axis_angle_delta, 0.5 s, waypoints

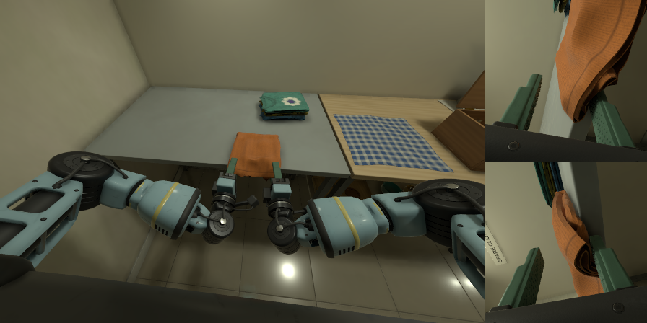R 551 -65 823, 99 8 -7, -7 0 -100, 50. L 554 72 824, 100 -7 -6, -6 -1 -100, 50. Base. Head 6 49. Camera 210 8 1253, 66 7 -75, 10 -99 0

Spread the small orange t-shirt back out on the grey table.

right position: -0.4 1.4 -0.1; rotation: 0.26 0.01 0.97 1.9; gripper: 3.7
left position: -0.3 -1.4 0.0; rotation: -0.26 -0.06 -0.96 1.9; gripper: 3.8
base: 0.0 0.0 0.0
